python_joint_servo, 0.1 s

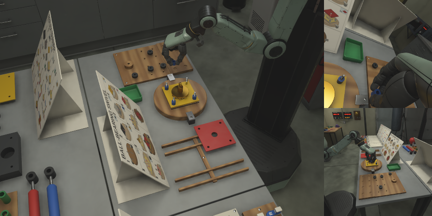R joints 42 1 124 -11 -89 15, 417 -330 123, 1 -1 -100, 50 -87 1, 8, tips 20 42 148, 30 68 150, 8 70 149, -14 51 67. Torso joints 710. Base. Camera 1275 382 1071, -49 -45 -75, -67 75 -2
arm.servo_j([0.730, 0.016, 2.167, -0.194, -1.550, 0.261])
arm.gripper.move(0.008)
arm.move_thumb(0.020, 0.042, 0.148)
arm.move_index(0.030, 0.068, 0.150)
arm.move_middle(0.008, 0.070, 0.149)
arm.move_ring(-0.014, 0.051, 0.067)
torso.move(0.710)
base.move(0.000, 0.000, 0.000)

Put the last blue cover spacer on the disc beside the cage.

arm.servo_j([0.617, -0.051, 2.234, -0.253, -1.580, 0.351])
arm.gripper.move(0.000)
arm.move_thumb(0.020, 0.050, 0.146)
arm.move_index(0.030, 0.063, 0.148)
arm.move_middle(0.008, 0.067, 0.148)
